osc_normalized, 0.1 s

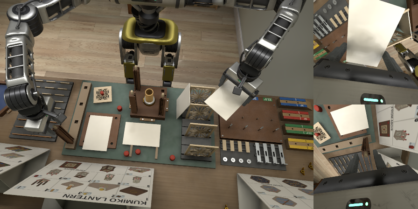R 581 -285 1040, 0 0 -100, 100 -1 0, 42. L 400 354 1058, 0 0 -100, -67 -74 0, 103. Base. Camera 822 78 1746, -45 -1 -89, -8 100 3

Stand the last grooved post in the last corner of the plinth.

[0.000, 0.000, 0.000, 0.000, 0.000, 0.000, 0.24, 0.000, 0.000, 0.000, 0.000, 0.000, 0.000, -0.67, 0.000, 0.000, 0.000]
